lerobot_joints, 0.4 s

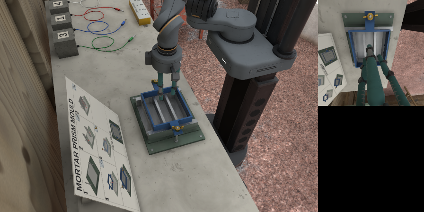R joints 27 -72 21 118 -13 48 81, 421 150 148, 0 -1 -100, -75 -67 1, 44. Torso joints 812. Base. Camera 670 805 894, -21 -61 -77, -95 31 1
{"j1.pos": 26.7, "j2.pos": -72.2, "j3.pos": 20.9, "j4.pos": 118.1, "j5.pos": -13.1, "j6.pos": 48.2, "j7.pos": 81.4, "grip.pos": 34, "t1.pos": 812.5, "forward.pos": 0.0, "left.pos": 0.0, "turn_left.pos": 0.0}

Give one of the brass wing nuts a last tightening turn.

{"j1.pos": 18.9, "j2.pos": -70.3, "j3.pos": 25.0, "j4.pos": 111.0, "j5.pos": -13.6, "j6.pos": 51.3, "j7.pos": 47.8, "grip.pos": 34, "t1.pos": 812.2, "forward.pos": -0.1, "left.pos": -0.1, "turn_left.pos": 0.0}
